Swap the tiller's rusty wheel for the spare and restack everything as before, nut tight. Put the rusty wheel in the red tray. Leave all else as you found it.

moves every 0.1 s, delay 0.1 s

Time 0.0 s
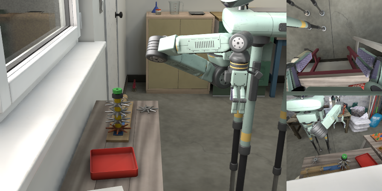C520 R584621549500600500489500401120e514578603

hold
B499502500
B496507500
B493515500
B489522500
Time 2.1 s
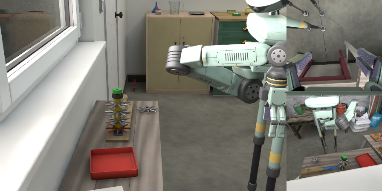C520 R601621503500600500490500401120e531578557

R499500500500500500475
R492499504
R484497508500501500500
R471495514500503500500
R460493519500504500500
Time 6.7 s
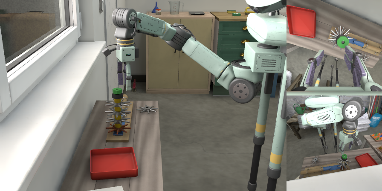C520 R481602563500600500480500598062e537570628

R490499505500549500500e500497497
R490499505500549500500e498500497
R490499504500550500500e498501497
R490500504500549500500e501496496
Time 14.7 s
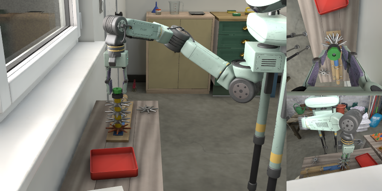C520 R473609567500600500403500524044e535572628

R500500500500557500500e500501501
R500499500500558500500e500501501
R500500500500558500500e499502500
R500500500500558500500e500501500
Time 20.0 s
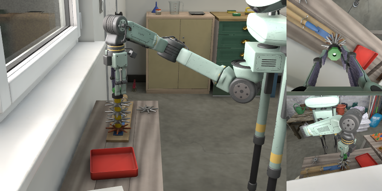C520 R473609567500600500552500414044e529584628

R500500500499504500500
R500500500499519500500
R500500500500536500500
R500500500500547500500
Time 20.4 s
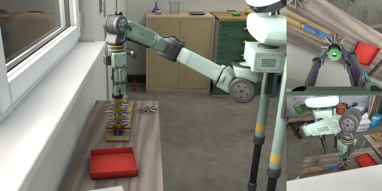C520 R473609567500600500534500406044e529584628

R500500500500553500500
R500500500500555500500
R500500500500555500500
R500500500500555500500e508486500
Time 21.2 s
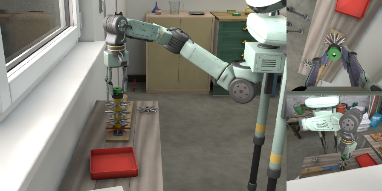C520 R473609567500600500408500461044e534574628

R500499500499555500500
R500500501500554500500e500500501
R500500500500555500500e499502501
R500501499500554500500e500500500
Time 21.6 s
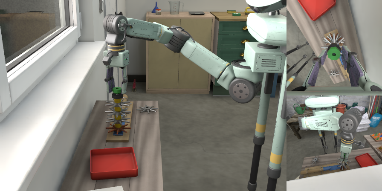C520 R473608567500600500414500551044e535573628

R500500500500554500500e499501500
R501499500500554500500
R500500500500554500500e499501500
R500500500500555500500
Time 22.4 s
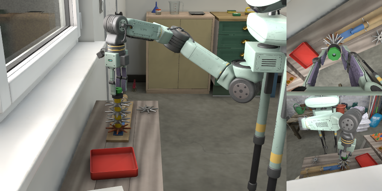C520 R473609567500600500558500582044e535573628

R500500500500554500500
R500500500500554500500e499501500
R500500500500554500500
R500501500500547500500
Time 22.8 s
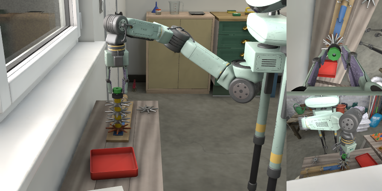C520 R473608567500600500599500514044e535573628

R500500500500539500500e504493499
R500499500500522500500
hold
R500500500
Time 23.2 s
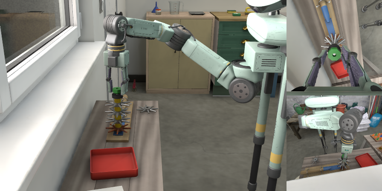C520 R473609567500600500595500468044e536570627

hold
R500500500500500500483
R500500500500499500500
R500500500499495500500
R500500500500480500500
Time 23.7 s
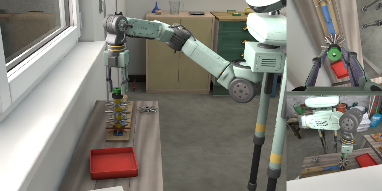C520 R473608567500600500595500469044e536570627

R500500500500463500500
R500500500500452500500
R500500500500448500500
R500500500500446500500
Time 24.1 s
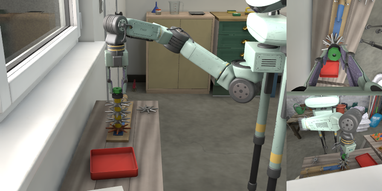C520 R473608567500600500597500525035e535574628

R501500500500445500500
R501500500500445500500
R501500500500445500504
R501500500500445500500e493513499
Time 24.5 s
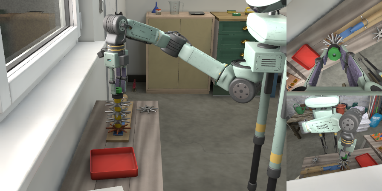C520 R473608567500600500546500589034e532578628

R501500500500446500500
R501500500500446500500e499502500
R501499500500446500500
R501499500500445500500
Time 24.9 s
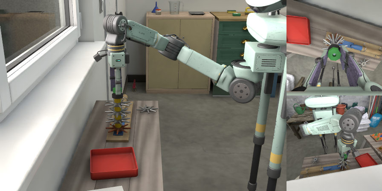C520 R473608567500600500467500595034e530582628

R501499500500445500500e501498500
R500499500500446500500e504493501
R500499501500445500500
R500499501500445500500
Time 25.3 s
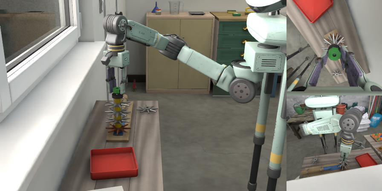C520 R473608567500600500408500540034e530582628

R500499500500445500500e501498500
R500499500500447500500
R500499500500445500500e500500500
R500499500500445500500e502496500
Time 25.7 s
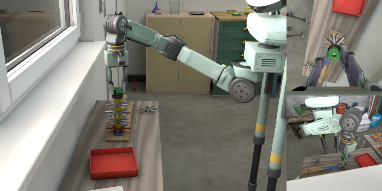C520 R473608567500600500408500460034e530582628

R500499500500446500500
R500499500500445500500e499502499
R500499500500446500500e502496500
R500499500500445500500
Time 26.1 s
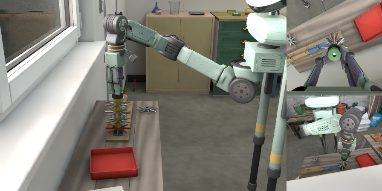C520 R473608567500600500468500405034e530582628

R500498500500447500500
R500498500500453500500
R500497500500462500500
R500497500500477500500
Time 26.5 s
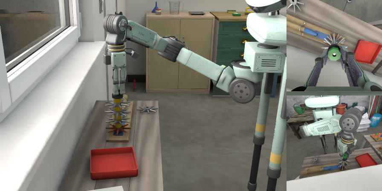C520 R473608567500600500540500408034e529584628

hold
hold
hold
R500500500500500500500
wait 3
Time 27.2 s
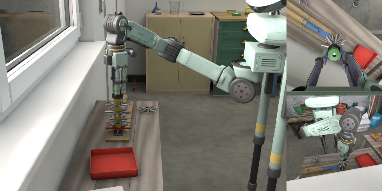C520 R473608567500600500552500414034e529585627

R500500500500500500510
hold
hold
hold
R500499500500507500500
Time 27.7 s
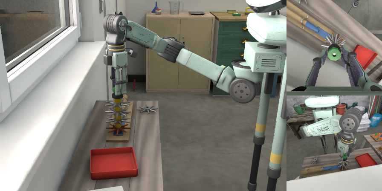C520 R473608567500600500552500414042e529585627

R500498500500525500500
R500498500500541500500
R500499500499549500500
R500500500499553500500
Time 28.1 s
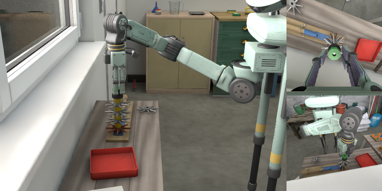C520 R473607567500600500519500402044e529583627

R500500500500554500500
R500500500500554500500
R500500500500555500500
R500501500500555500500
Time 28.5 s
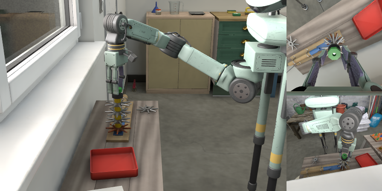C520 R473608567500600500451500413044e532579628

R500500500500555500500
R500500501500556500500
R500500500499555500500
R500500500499555500500e503496501
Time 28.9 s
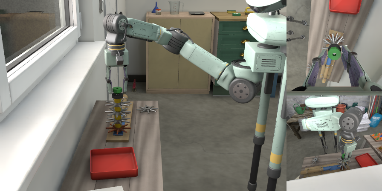C520 R473608567500600500401500488044e534574628

R500500500500556500500
R500500500500555500500e500499499
R500500500500555500500e499502500
R500501500500554500500e500500500
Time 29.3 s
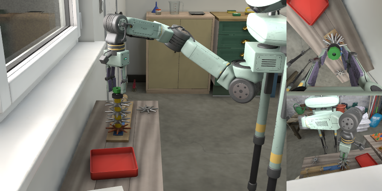C520 R473608567500600500425500566044e535572628

R500500499500555500500e499501500
R500500500500556500500e499500500
R500501500500554500500e499503501
R500500500500555500500
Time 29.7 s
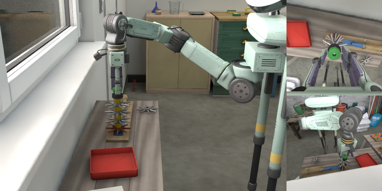C520 R473608567500600500487500599044e535572628

R500500500500555500500e499501500
R500499500500556500500
R500501500500554500500e500501500
R500500500500554500500e499503500
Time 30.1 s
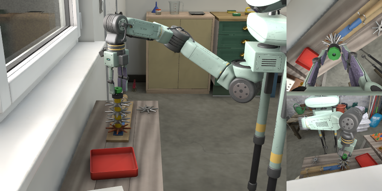C520 R473608567500600500573500568044e535572628

R500500500499554500500
R500500500500553500500
R500500500500545500500
R500500500500535500500
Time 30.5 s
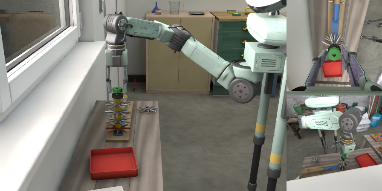C520 R473608567500600500600500495044e536570627

R500500500500517500500
R500500500
hold
hold
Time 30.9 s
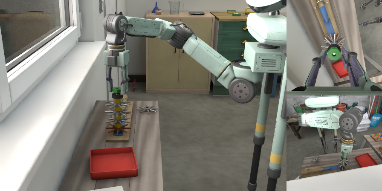C520 R473608567500600500593500463044e538568627

R500500500500499500483
R500500500500495500500
R500500500500480500500
R500500500500463500500
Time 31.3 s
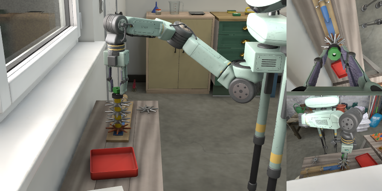C520 R473608567500600500595500470035e538568627

R500500500500452500500
R500500500500448500500
R500500500500446500500
R500500500500445500500e491515501
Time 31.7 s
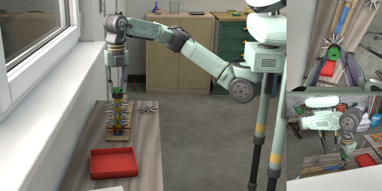C520 R473608567500600500591500540034e535572628

R500500500500445500504
R500500500500446500500
R500500500500446500500
R500500500500446500500
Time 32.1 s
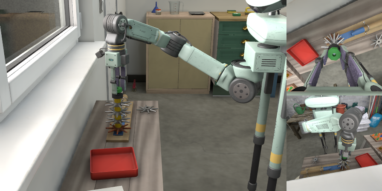C520 R473608567500600500532500595034e532578628

R500500500500445500500
R500500500500445500500
R500500500500445500500e500500500
R500500500500446500500
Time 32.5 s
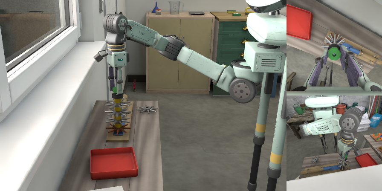C520 R473608567500600500451500587034e530582628

R500500500500446500500e500502500
R500500500500445500500e502497500
R500500500500446500500
R500500501500445500500
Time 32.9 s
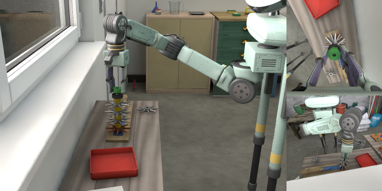C520 R473608567500600500403500523034e530582628

R500500501500446500500e501498501
R500500500500445500500
R500500500500446500500
R500500500500445500500e502497501
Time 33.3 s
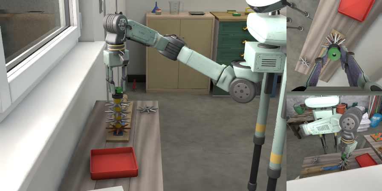C520 R473608567500600500417500444034e530582628

R500500500500446500500
R500500501500446500500
R500499500500445500500e502497500
R500499500500447500500
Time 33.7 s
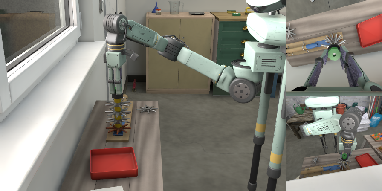C520 R473608567500600500485500401034e529583628

R500498500500453500500e500500500
R500498500500462500500
R500498500500477500500
hold
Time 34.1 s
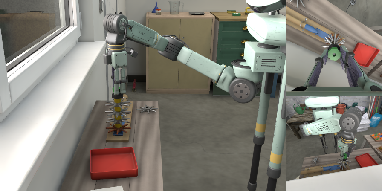C520 R473608567500600500547500412034e530583628

hold
R500498500500500500500
R500498500500500500510
hold
hold
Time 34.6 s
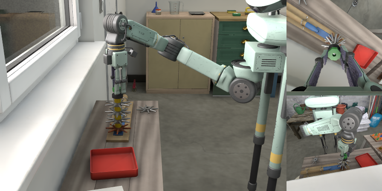C520 R473608567500600500550500413035e529583627

hold
R500500500500503500500
R500501501500518500500
R500500501500536500500
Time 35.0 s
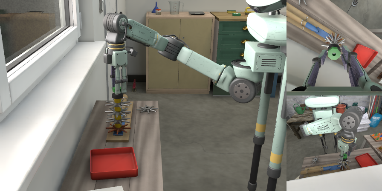C520 R473607567500600500548500412044e529583627

R500500500500547500500
R500500499499551500500
R500500500499554500500
R500500500500555500500
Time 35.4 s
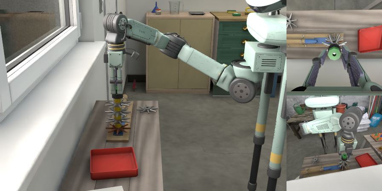C520 R473607567500600500486500401044e531580628

R500501500500554500500
R500500500500555500500
R500500501500555500500
R500500500500555500500
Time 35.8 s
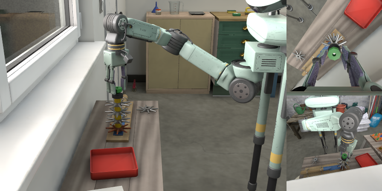C520 R473607567500600500418500443044e534575628

R500500500499554500500e503496500
R500500500499555500500
R500500500500554500500e499502500
R500500500500555500500
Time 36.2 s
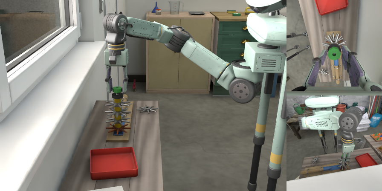C520 R473608567500600500402500522044e536572628

R500501500500554500500e499501500
R500500500500554500500e499502500
R500500499500554500500e501499500
R500500500500553500500e499501500
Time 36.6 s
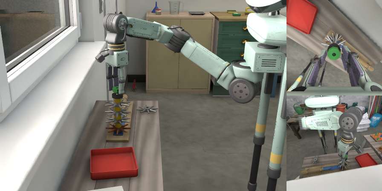C520 R473607567500600500442500581044e535573628

R500500500500553500500
R500501500500555500500e499502500
R501500500500555500500
R500500500499553500500e500501501
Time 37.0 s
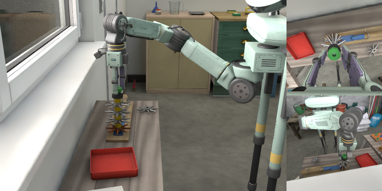C520 R473608567500600500530500595044e535572627

R500499500500555500500e499501500
R500501500500555500500e500499500
R500500500500555500500e499501500
R500500500500553500500
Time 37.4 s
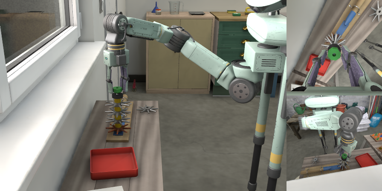C520 R473608567500600500590500544044e535572628

R500500500500547500500
R500500500500538500500
R500500500500521500500
hold
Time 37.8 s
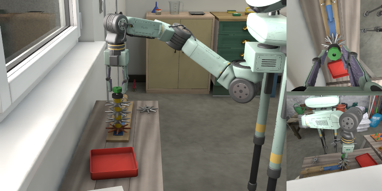C520 R473608567500600500598500481044e537570627

R500499500500501500500
R500499500
R500500500500500500483
R500500500500499500500
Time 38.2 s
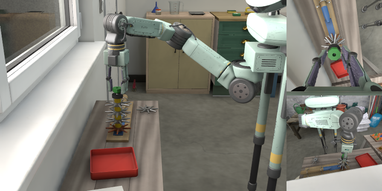C520 R473608567500600500595500469044e537569627

R500500500500495500500
R500500500500480500500
R500500500500463500500
R500500500500453500500
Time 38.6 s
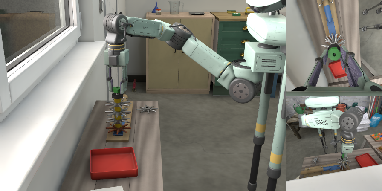C520 R473608567500600500598500482035e537570627

R500500500500448500500
R500500500500446500504e491516502
R500500500500445500500
R500500500500445500500
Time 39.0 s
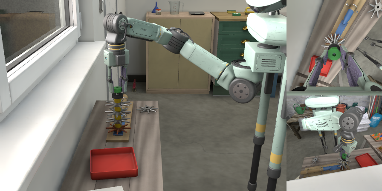C520 R473608567500600500589500545034e533575628

R500500500500446500500
R500500500500447500500
R500500500500445500500
R500500500500446500500
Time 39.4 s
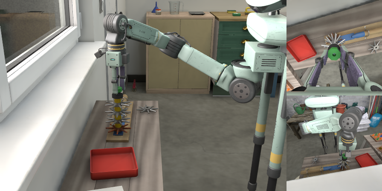C520 R473607567500600500517500599034e531580628

R500500500500445500500e500500500
R500500500500446500500
R500500500500446500500
R500500500500445500500e501498500
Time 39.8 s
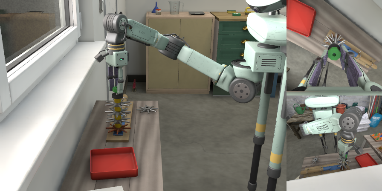C520 R473607567500600500440500580034e530582628

R500500500500446500500
R500500501500445500500
R500500501500446500500e502497501
R500500500500446500500
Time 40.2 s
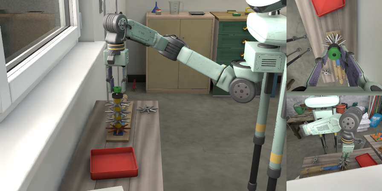C520 R473607567500600500400500510034e529583627

R500500500500446500500
R500500500500446500500e502499501
R500500501500445501500e503495501
R500500501500446500500
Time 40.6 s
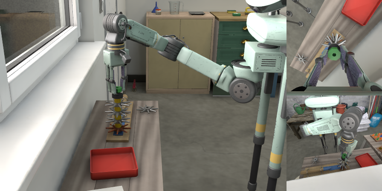C520 R473607567500600500425500434034e530582627

R500500500500447500500e500500500
R500499500500446500500e502496501
R500499500500447500500
R500498500500453500500
